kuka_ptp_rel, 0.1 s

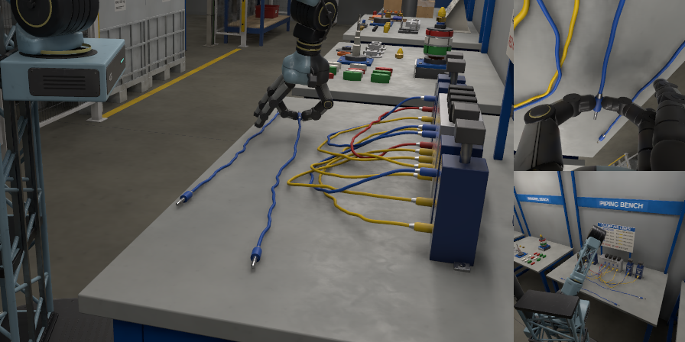R joints 28 44 45 119 -35 33 -141, 609 131 886, -4 19 -98, -100 1 4, 7, tips 0 -17 158, 30 100 174, 0 13 159, -30 99 175. Torso joints 523. Base. Camera 368 -1426 1293, 9 94 -33, 100 -8 4

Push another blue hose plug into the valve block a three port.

PTP_REL {A1 1.12, A2 -0.53, A3 0.65, A4 -0.24, A5 1.57, A6 0.82, A7 0.69}
GRIP(0.0)
SET_thumb({thumb_x 0.0, thumb_y 2.0, thumb_z -2.0})
SET_middle({middle_x 0.0, middle_y -4.0, middle_z -3.0})
